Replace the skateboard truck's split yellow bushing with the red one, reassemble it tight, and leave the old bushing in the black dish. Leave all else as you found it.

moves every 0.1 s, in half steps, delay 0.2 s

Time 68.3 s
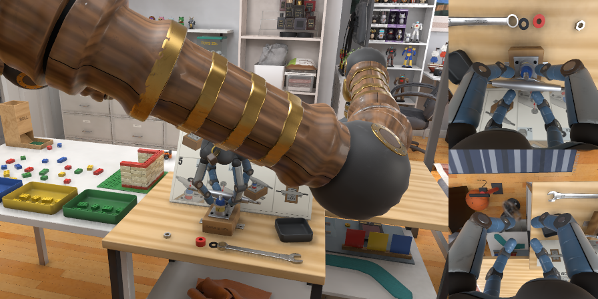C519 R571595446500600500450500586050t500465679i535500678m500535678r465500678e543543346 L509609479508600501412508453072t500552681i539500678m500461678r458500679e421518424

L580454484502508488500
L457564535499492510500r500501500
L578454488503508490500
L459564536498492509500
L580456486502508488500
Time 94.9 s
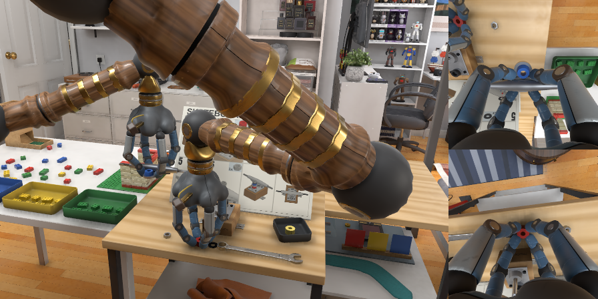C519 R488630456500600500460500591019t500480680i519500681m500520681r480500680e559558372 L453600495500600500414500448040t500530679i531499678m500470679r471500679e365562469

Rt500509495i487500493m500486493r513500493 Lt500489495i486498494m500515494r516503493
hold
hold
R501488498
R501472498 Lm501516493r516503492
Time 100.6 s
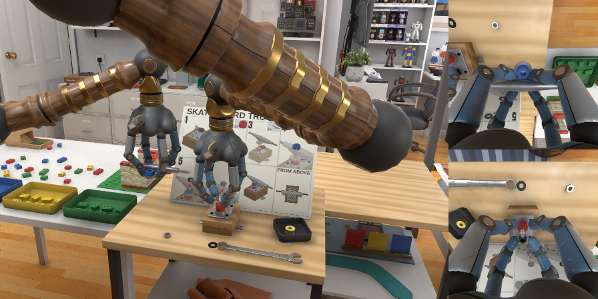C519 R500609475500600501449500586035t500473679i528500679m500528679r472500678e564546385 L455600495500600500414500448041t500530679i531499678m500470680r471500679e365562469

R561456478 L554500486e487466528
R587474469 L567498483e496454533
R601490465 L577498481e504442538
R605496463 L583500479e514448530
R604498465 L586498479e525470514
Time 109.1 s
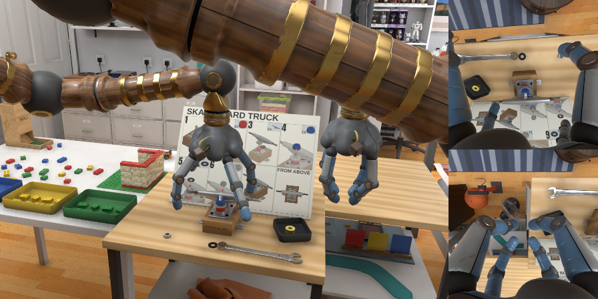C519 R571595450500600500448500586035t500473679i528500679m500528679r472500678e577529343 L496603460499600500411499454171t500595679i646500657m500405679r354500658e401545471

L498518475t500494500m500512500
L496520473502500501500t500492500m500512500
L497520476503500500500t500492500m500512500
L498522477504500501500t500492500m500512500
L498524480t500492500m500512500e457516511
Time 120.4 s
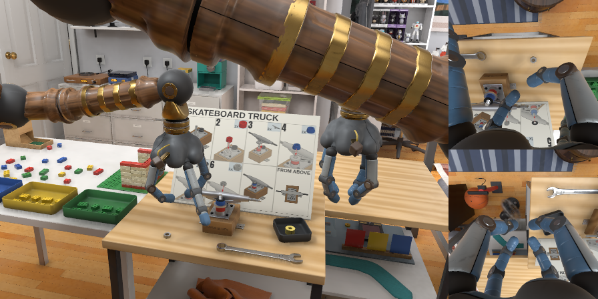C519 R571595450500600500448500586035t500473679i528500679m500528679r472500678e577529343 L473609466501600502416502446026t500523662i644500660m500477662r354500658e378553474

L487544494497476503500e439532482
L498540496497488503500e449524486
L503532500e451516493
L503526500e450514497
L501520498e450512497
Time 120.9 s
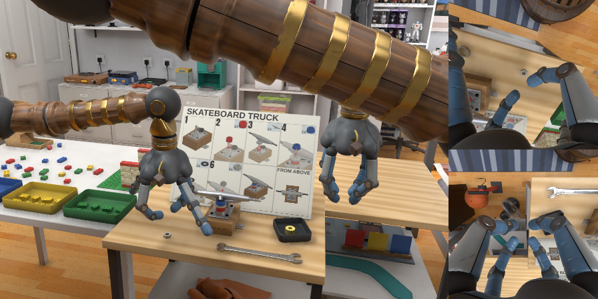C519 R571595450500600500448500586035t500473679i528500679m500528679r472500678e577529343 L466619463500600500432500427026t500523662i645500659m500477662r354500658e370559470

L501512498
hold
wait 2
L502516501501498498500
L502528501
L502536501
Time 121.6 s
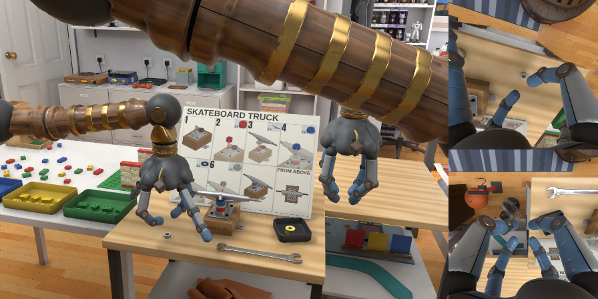C519 R571595450500600500448500586035t500473679i528500679m500528679r472500678e577529344 L466623463500600500432499427026t500523662i645500659m500477662r354500658e370561469

L502538501502498501500
L501536498
L501528498500500500500
L500520500
L503514500
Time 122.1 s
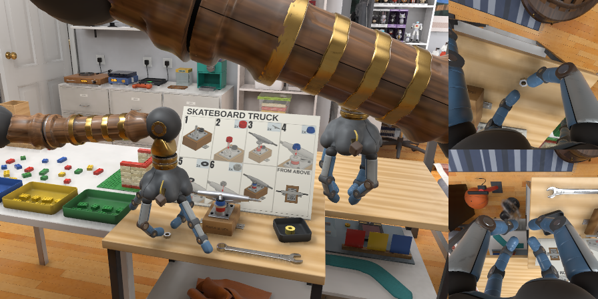C519 R571595450500600500448500586035t500473679i528500679m500528679r472500678e577529344 L466631464500600500433500426026t500523662i645500659m500477662r354500658e369564467

L503508500
hold
hold
hold
Lt500496500i501500499m500504500
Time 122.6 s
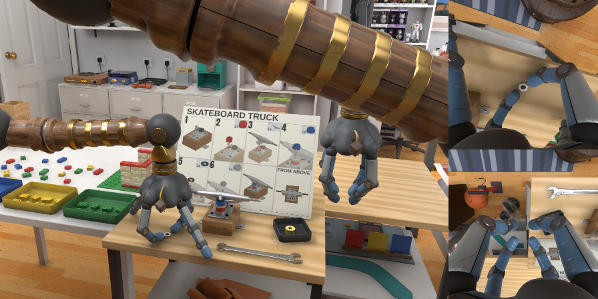C519 R571595450500600500448500586035t500473679i528500679m500528679r472500678e577529344 L466634464500600500433500426026t500523662i645500659m500477662r354500658e368565466

hold
Lt500496500m500504500
Lt500496500i502500498m500505500
Lt500496500
Lt500495500m500505500
Lt500500501m500501500
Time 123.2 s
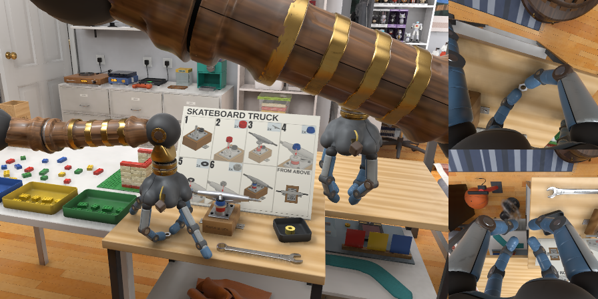C519 R571595450500600500448500586035t500473679i528500679m500528679r472500678e577529344 L466634464500600500433500426015t500517663i644500660m500483663r354500658e368565466

Lt500499499i501500499m500503498r502500502
Lt500498498i498500502m500504497r506500505
Lt500497498i496500504m500505497r508500506
Li495500504r508500506
Li496500503r507500505
Li495500503r506500504
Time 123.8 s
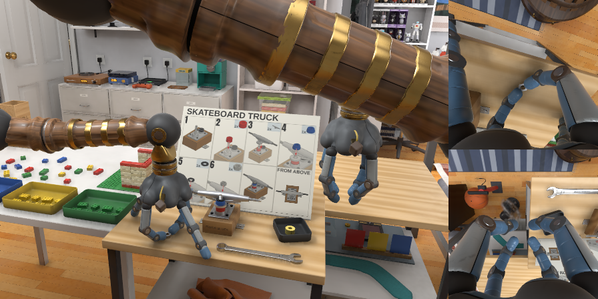C519 R571595450500600500448500586035t500473679i528500679m500528679r472500678e577529344 L466634464500600500433500426012t500515663i639500663m500484663r361500663e368565466

Li495500503r506500504
Li495500504r505500504
L503502500i493500504e456498505
L503496500i496500503r505500504
L503490500i499500500r506500504
L503484500t500497498i498500501
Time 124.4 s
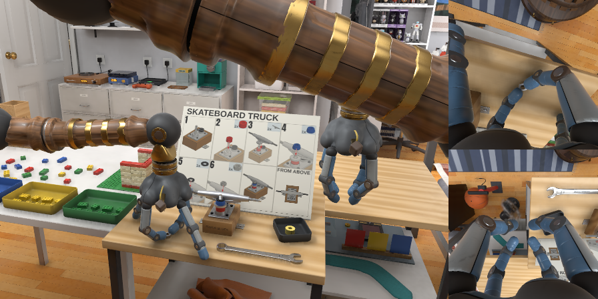C519 R571595450500600500448500586035t500473679i528500679m500528679r472500678e577529344 L466634464500600500433500426011t500515663i632500669m500485662r368500668e369565466

L507472501500492500500
L517462504500478500500i497500502
L531456510500464500500
L542454515500452500500e500498503
L547456516502444501500e506498502
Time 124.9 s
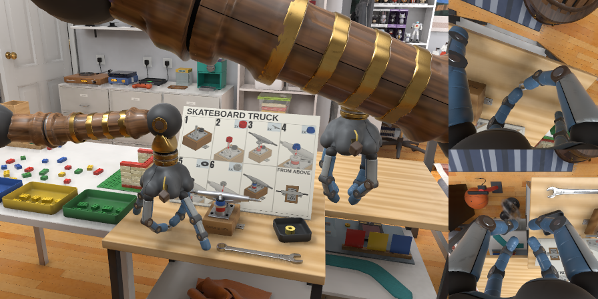C519 R571595450500600500448500586035t500473679i528500679m500528679r472500678e577529344 L468627464500600500439500421011t500515663i628500671m500485663r373500672e370563467

L545460515502440501500e504502498
L542462512500440500500e501504496
R501502498 L539464512500440500500e498504496
L538466511500440500500e495492509
L539466512501440498500e491478523
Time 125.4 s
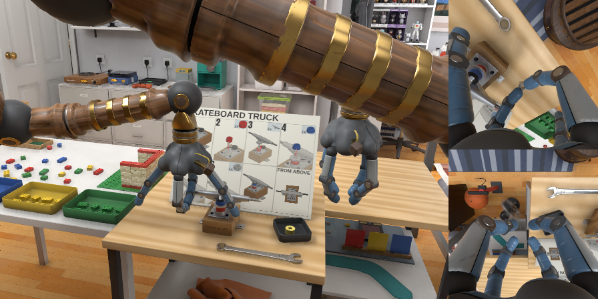C519 R571595450500600500448500586035t500473679i528500679m500528679r472500678e577529344 L479615468500600500487500401011t500515663i626500672m500485663r373500672e383561466

L539464512503442500500e490466531
L539464512500442500500e492474522
L542464512500440500500e493476520
L545464515501440498500e495472522
L545476515501444498500e494484513
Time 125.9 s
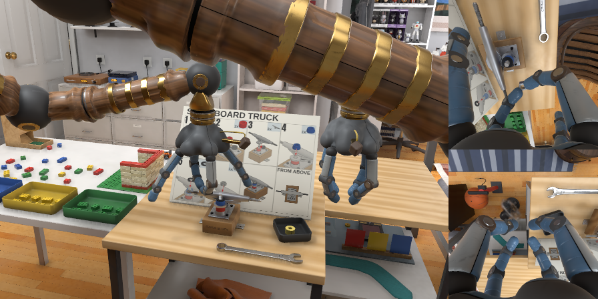C519 R571595450500600500448500586035t500473679i528500679m500528679r472500678e577529344 L489604472499600500543500410011t500515663i626500672m500485663r373500672e394552469

L541502514500448500500e492504501
L530524507500458500500e480520496
L516536503501468498500
L504538501501480498500
L503530500
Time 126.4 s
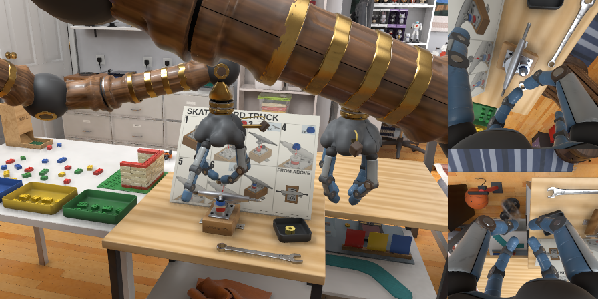C519 R571595450500600500448500586035t500473679i528500679m500528679r472500678e577529343 L500601475499600499582500443011t500515663i626500672m500485663r373500672e404547468

L501522498
L501516498
hold
hold
hold
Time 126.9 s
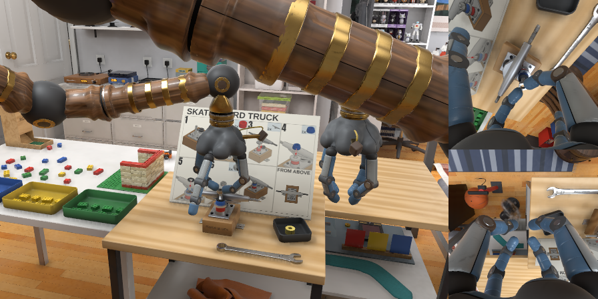C519 R571595450500600500448500586035t500473679i528500679m500528679r472500678e577529343 L500608476500600500587500451011t500515663i626500672m500485663r373500672e403550466

L504506498
L505508497
L504510498
L503510500
L501508498
L503508497
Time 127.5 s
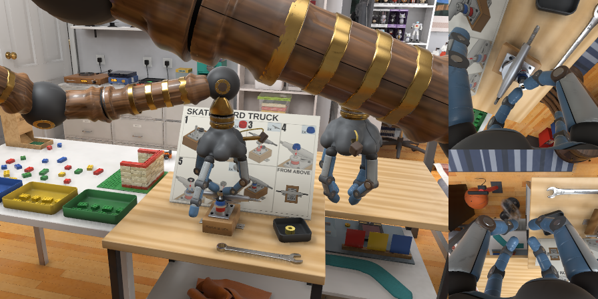C519 R571595450500600500448500586035t500473679i528500679m500528679r472500678e577529343 L500609475500600500587500451011t500515663i626500672m500485663r373500672e403551465

L504510498
L503510500
L503508500
L503510500
hold
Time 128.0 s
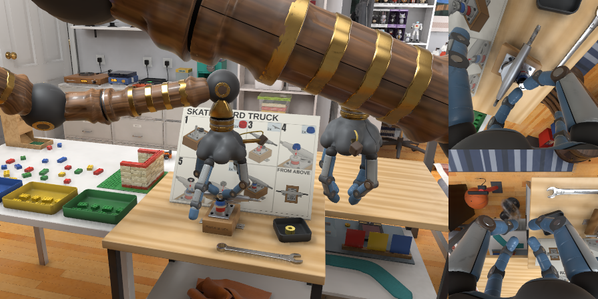C519 R571595450500600500448500586035t500473679i528500679m500528679r472500678e577529343 L500610475500600500587500451011t500514662i626500672m500484663r373500672e403551465

hold
L503510500500542500500e455500525
L503510500500586500500e452488535
L501508498502600501500e453484536
L501508498500600500500e452486535
L503508500499602502500e453484534
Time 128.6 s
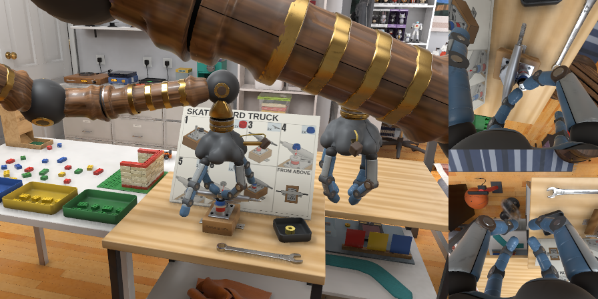C519 R571595450500600500448500586035t500473679i528500679m500528679r472500678e577529344 L500611475500600500567500426011t500514662i626500672m499484662r373500672e403549467

L503508500499602502500e456482533
L503508500499600502500e454482532
L503508500500600500500e454484532
L503508500500600500500e454482532
L503508500499598502500e454480532
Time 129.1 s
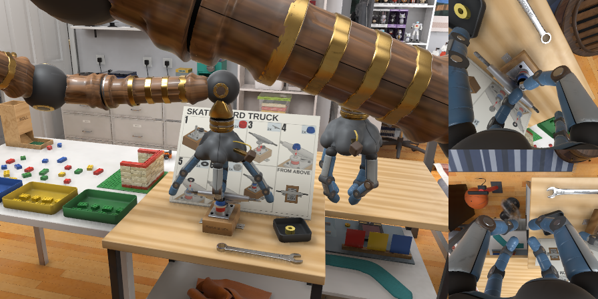C519 R571595450500600500448500586035t500473679i528500679m500528679r472500678e577529344 L500611475500600500478500402011t500515662i626500672m499484662r373500672e402541472

L503508500499596502500e456482531
L503508500500596500500e456482531
L503508500500596500500e454484529
L503508500500596500500e460482529
L504508498502596501500e458482527
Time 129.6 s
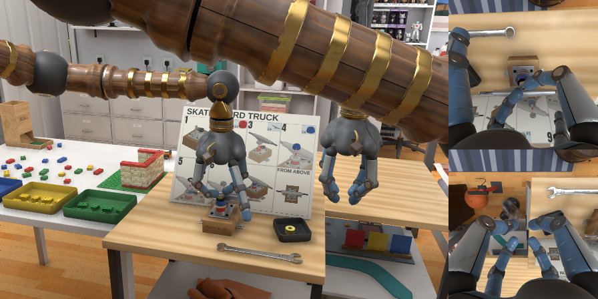C519 R571595450500600500448500586035t500473679i528500679m500528679r472500678e577529344 L500611475500600500409500459011t500515662i626500672m499485662r373500672e403534476

L504508498502596501500e458482527
L504508498499596502500e457484526
L504508498499596502500e457484526
L504508498500598500500e455482528
L504508498500598500500e458480527
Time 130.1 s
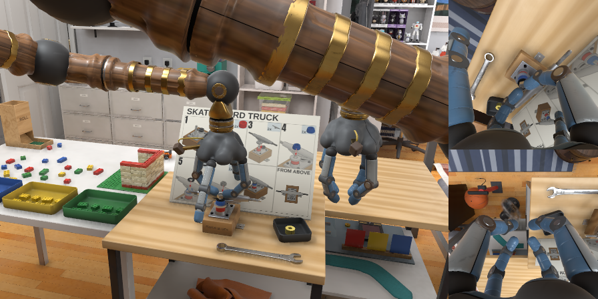C519 R571595450500600500448500586035t500473679i528500679m500528679r472500678e577529344 L500611475500600500412500547011t500515662i626500672m499485662r373500672e403528478

L504508498500596500500e458478527
L504508498500596500500m502503498e460472529
L504508498502596501500e461474527
L504508498502596501500e458480525
L501508498499596502500e455484525
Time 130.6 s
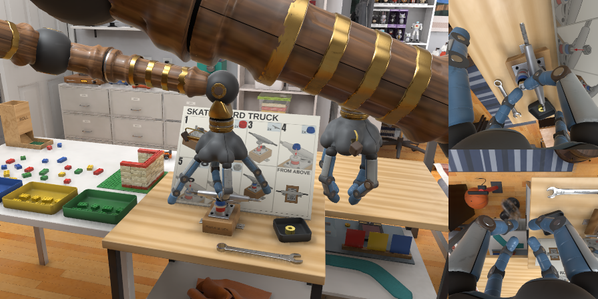C519 R571595450500600500448500586035t500473679i528500679m500528679r472500678e577529343 L500611475501600500484500599011t500515662i626500672m500485662r373500672e405521480

L501508498499596502500e455486525
L501508498500596500500e454484526
L501508498500594500500
L501508498502564501500
hold
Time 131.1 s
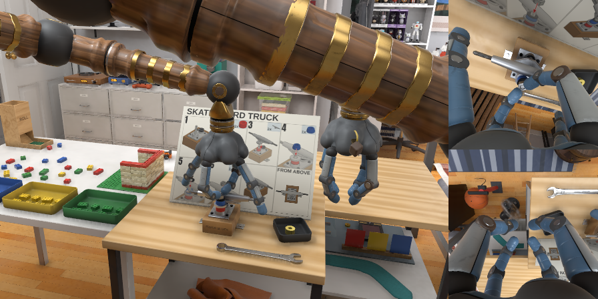C519 R571595450500600500448500586035t500473679i528500679m500528679r472500678e577529343 L500611475500600500569500573011t500515662i626500672m501484662r373500672e406516481

L503508500500504500500
Lt500498499m500504498
hold
Lm500503499
L502504501t500499500m500501500
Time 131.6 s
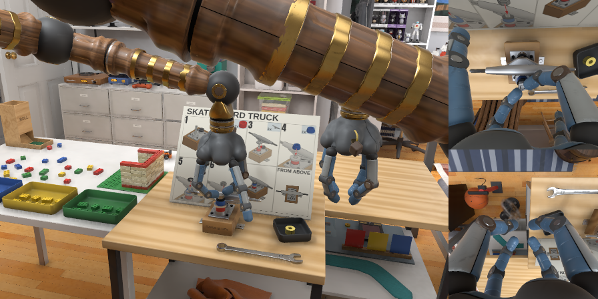C519 R571595450500600500448500586035t500473679i528500679m500528679r472500678e577529343 L500611475500600500586500550011t500515662i626500672m501484662r373500672e406516481

L502502501t500501500m500499500
L502502501499502502500
L502502501500500500500t500502500m500498500
L503502500500468500500t500503500m500497500e448512521
L501502498500430500500t500504500i509500494r491500494
L503502500500410500500t500503501i514500490m500498501r486500490
L503502500500406500500t500502501i514500489m500498501r485500489
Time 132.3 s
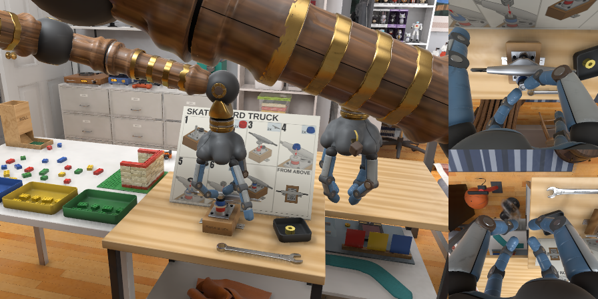C519 R571595450500600500448500586035t500473679i528500679m500528679r472500678e577529343 L500611476500600500581500558015t500517662i626500672m501482662r373500672e406517481

L503504500502406501500i511500492r490500492e450512518
L503502500502406501500i507500494r494500495
L504502498500406500500r496500497e453512518
L504504498500404500500i502500498
L503502500500404500500
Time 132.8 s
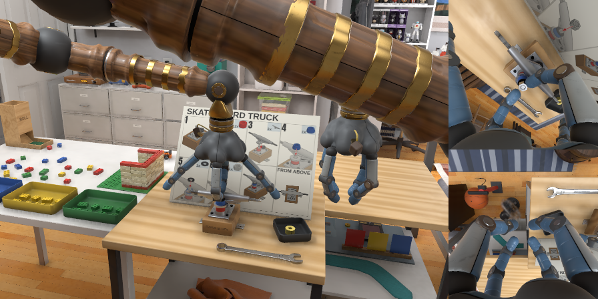C519 R571595450500600500448500586035t500473679i528500679m500528679r472500678e577529343 L500611476500600500506500600021t500520663i644500659m501480663r357500660e404522480

L503504500500406500500e449518517
L503502500500406500500
L503502500500406500500
L504502498500406500500e451522514
L503504500500406500500
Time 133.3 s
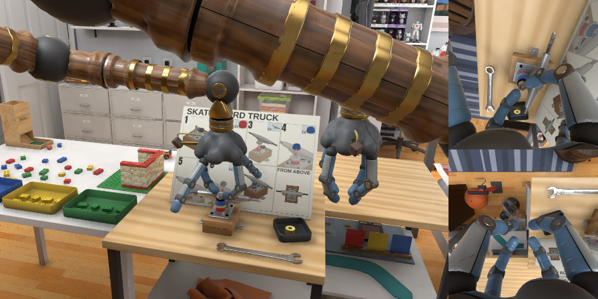C519 R571595450500600500448500586035t500473679i528500679m500528679r472500678e577529343 L500611476500600500424500565021t500520663i646500658m501480663r354500658e403527479

L503502500500406500500
L503504497500406500500e453524510
L503502500502406501500
L503504500500406500500
L503504500500406500500e452532507
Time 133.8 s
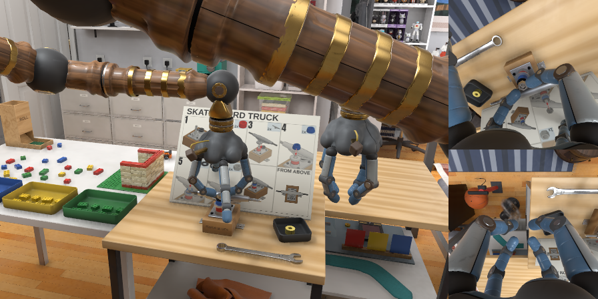C519 R571595450500600500448500586035t500473679i528500679m500528679r472500678e577529343 L500611476500600500402500480021t500520663i646500658m501480663r354500658e402533477

L503502500500406500500
L503502500500404500500e454532505
L504504498500402500500
L503502500502400501500e457534501
L503504500500400500500
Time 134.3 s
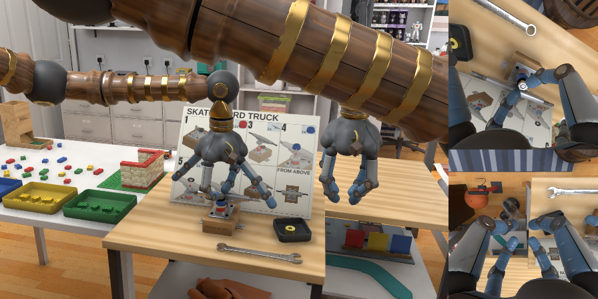C519 R571595450500600500448500586035t500473679i528500679m500528679r472500678e577529343 L500611476500600500457500410021t500520663i646500658m501480663r354500658e402540473

L503502500500402500500e454536498
L503504497502402501500
L503502500502402501500e460538495
L504504498501402498500
L503502500503424500500
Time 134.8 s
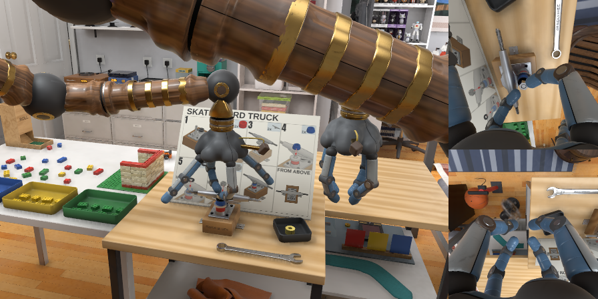C519 R571595450500600500448500586035t500473679i528500679m500528679r472500678e577529343 L500611476500600500549500413021t500520663i646500658m501480663r354500658e403547468

L501504498502464501500
hold
hold
hold
L504502498t500495500m499505500
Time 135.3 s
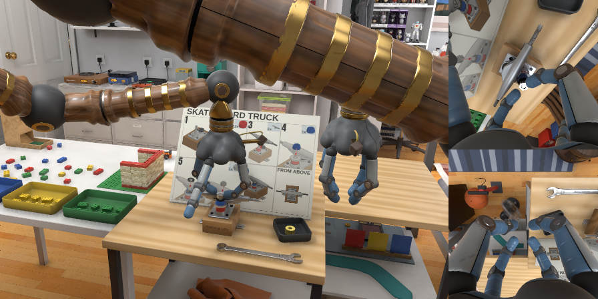C519 R571595450500600500448500586035t500473679i528500679m500528679r472500678e577529343 L500611476500600500587500451021t500520663i646500658m501480663r354500658e403552465

L505504497
Lt500495500m500505500
L504504498500508500500t500495500m500505500e456506518
L503502500500542500500t500499499m500502498e454496526
L503504500500580500500t500498498i495500504m500505496r503500503
L503506500500598500500i493500506r506500505e452486535
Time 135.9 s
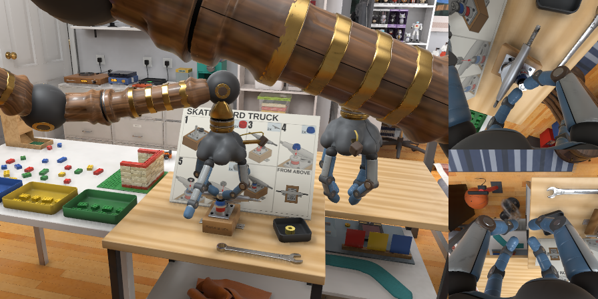C519 R571595450500600500448500586035t500473679i528500679m500528679r472500678e577529343 L500611475500600500586500448011t500514663i646500658m500484664r354500658e403551465

L503504500499600502500t500497498i492500506m501506497r508500506
L503504500499600502500i493500506r507500505e455482535
L503504500500600500500i493500505m501505497r508500506
L503504500500598500500i493500505r508500505e452480535
L503504500499598502500i492500505r508500505
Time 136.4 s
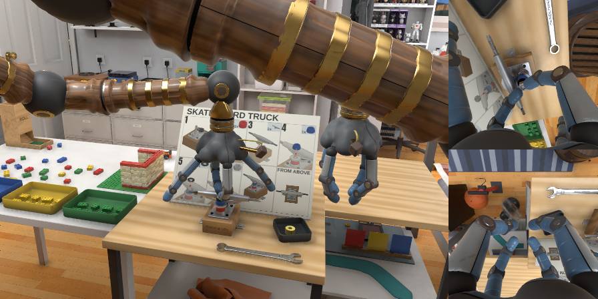C519 R571595450500600500448500586035t500473679i528500679m500528679r472500678e577529343 L500611475500600500515500401011t500515663i637500664m499484663r362500664e403544470

L503504500499598502500
L503504500500596500500i496500503r503500502e456480533
L504504498500594500500
L504504498499594502500
L506504500499596502500e457480529
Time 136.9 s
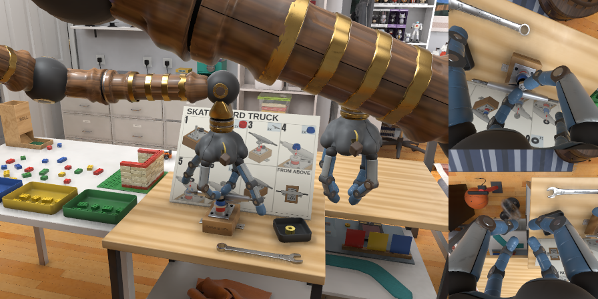C519 R571595450500600500448500586035t500473679i528500679m500528679r472500678e577529343 L500611475500600500429500430011t500515663i628500671m500485663r372500670e402537475

L504504498500596500500
L504504498500594500500e454480529
L504504498500594500500
L504504498500596500500
L504504498500596500500e457480529
